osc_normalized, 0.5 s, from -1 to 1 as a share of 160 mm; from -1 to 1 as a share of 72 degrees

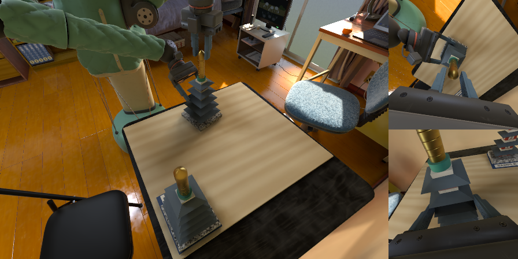R 570 410 868, 73 44 -53, 52 -86 0, 92. L 596 427 1041, 0 0 -100, 71 70 0, 33. Camera 1132 310 1319, -63 9 -77, 19 98 -4

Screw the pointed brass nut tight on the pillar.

[0.000, -0.001, 0.000, 0.000, 0.000, 0.000, -0.60, 0.002, 0.001, -0.006, 0.000, 0.000, 0.022, 0.70]
